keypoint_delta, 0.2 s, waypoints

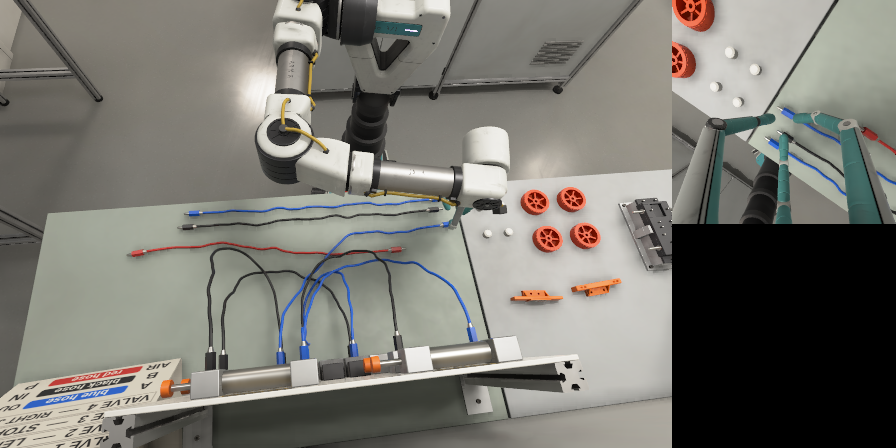R 352 829 371, 17 98 3, -97 18 -16, 31, tips 0 -22 199, 19 11 199, -19 11 199. Base. Camera 904, 6 93 37, 100 -6 0

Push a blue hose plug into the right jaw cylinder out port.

R493525496496500500505499501t500501500i500499500m501500500 B500500500
